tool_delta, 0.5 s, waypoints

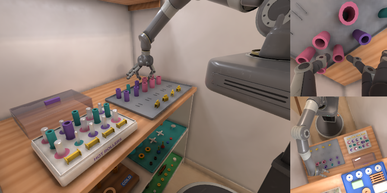R -10 319 1015, -6 98 17, -99 -4 -14, 48, tips 0 -37 176, 30 125 157, 0 34 178, -30 125 157. Base. Camera 392, -1 43 90, 100 2 0

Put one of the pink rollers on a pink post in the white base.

R501500505500500500471t500510500i500500500m500490500r500499501 B500500500
